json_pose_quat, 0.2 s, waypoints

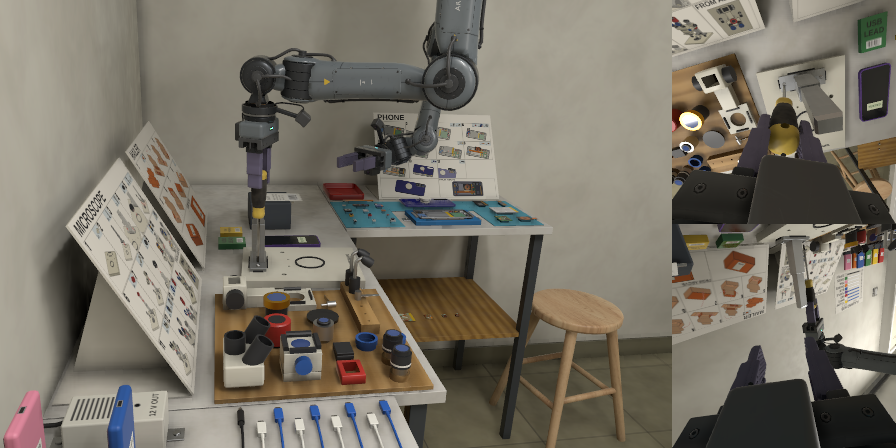R 313 -114 190, 42 91 -6, -91 42 0, 46. L 389 274 222, 2 -3 -100, 6 -100 4, 32. Base. Camera -113 1353 515, 28 -91 -31, -95 -31 5
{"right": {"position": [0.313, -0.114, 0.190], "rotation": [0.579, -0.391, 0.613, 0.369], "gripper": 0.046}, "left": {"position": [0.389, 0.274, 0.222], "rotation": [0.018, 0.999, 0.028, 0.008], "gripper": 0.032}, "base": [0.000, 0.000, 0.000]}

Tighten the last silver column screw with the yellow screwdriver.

{"left": {"rotation": [0.020, 0.964, 0.265, 0.001], "gripper": 0.022}}
